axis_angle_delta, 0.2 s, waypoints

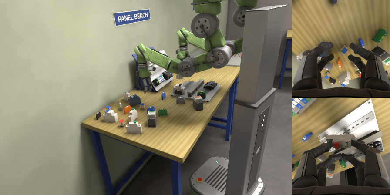R 403 -28 173, 0 1 -100, -27 -96 -1, 37, tips 18 -25 145, 18 28 146, -18 5 139, -18 -4 139. L 448 316 130, 0 1 -100, -97 26 1, 40, tips 18 28 147, 18 -28 146, -18 -28 146, -18 28 146. Base. Camera -461 1044 614, 71 -57 -42, -66 -75 -10

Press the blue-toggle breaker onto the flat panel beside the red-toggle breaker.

right position: -0.2 0.2 0.1; rotation: -0.81 -0.59 0.06 0.3; gripper: 2.3; thumb: 0.0 4.4 -2.6; index: 0.0 -6.0 -4.3; middle: 0.0 -3.5 -2.8; ring: 0.0 3.5 -2.7
left position: -0.2 0.2 0.0; rotation: -0.85 -0.53 0.01 0.3; gripper: 4.1; thumb: 0.0 0.0 0.0; index: 0.0 -0.1 0.0; middle: 0.0 -0.1 0.0; ring: 0.0 0.1 0.0
base: -0.1 0.0 0.1
